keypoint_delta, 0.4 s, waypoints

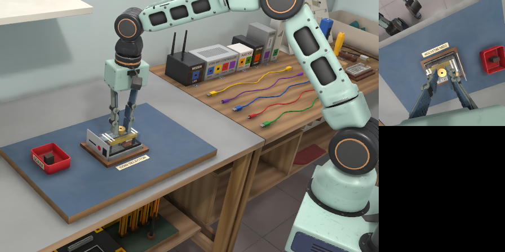R -82 650 1067, -1 100 0, -79 0 -61, 25. Camera 757, 8 50 86, 99 -15 0

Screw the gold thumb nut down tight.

R499501499484500470516500535
